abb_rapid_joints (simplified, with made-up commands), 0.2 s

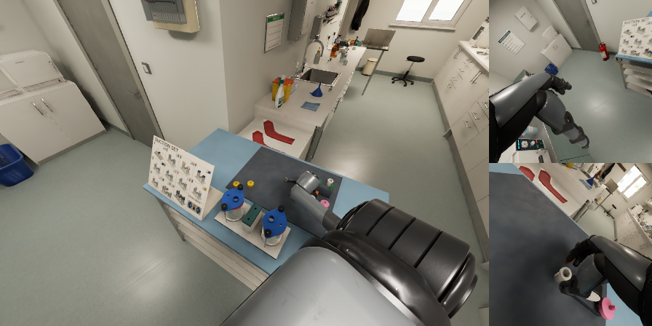R joints -15 32 6 78 -1 -49 68, 370 -626 68, 0 0 -100, 42 -91 0, 44, tips 16 17 123, 26 77 124, 6 77 124, -13 40 66. L joints -24 71 65 127 90 -97 16, 371 481 601, 0 0 -100, -100 0 0, 96, tips 17 13 122, 29 -106 123, 6 -107 125, -18 -107 121. Torso joints 928. Base. Head -38 45. Camera 115 -50 825, 56 -44 -71, -62 -79 0
T_ROB_R: MoveAbsJ [-15.1,32.4,6.1,78.2,-0.6,-48.9,67.9], v10, fine, tool0;
T_ROB_R: g_MoveTo 44.1;
T_ROB_R: Set_thumb [16.3,16.7,123.1];
T_ROB_R: Set_index [26.3,77.4,124.3];
T_ROB_R: Set_middle [5.6,77.3,124.1];
T_ROB_R: Set_ring [-13.1,40.4,66.5];
T_ROB_L: MoveAbsJ [-24.1,70.9,65.3,127.2,89.9,-97.1,15.8], v10, fine, tool0;
T_ROB_L: g_MoveTo 96.0;
T_ROB_L: Set_thumb [16.9,12.7,121.9];
T_ROB_L: Set_index [29.1,-106.0,123.5];
T_ROB_L: Set_middle [5.6,-106.9,124.6];
T_ROB_L: Set_ring [-18.0,-107.0,121.0];
Set_torso [927.6];
Set_base [0.0,0.0,0.0];
Set_head [-38.1,45.0];

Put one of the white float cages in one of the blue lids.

T_ROB_R: MoveAbsJ [-14.2,31.7,5.6,75.5,-1.7,-47.0,68.5], v80, fine, tool0;
T_ROB_R: Set_thumb [16.3,16.5,123.1];
T_ROB_R: Set_index [25.9,77.5,124.2];
T_ROB_R: Set_middle [5.6,77.3,124.0];
T_ROB_R: Set_ring [-13.3,40.4,66.6];
T_ROB_L: MoveAbsJ [-24.1,70.8,65.4,127.2,89.9,-97.1,15.8], v10, fine, tool0;
Set_head [-38.0,45.0];
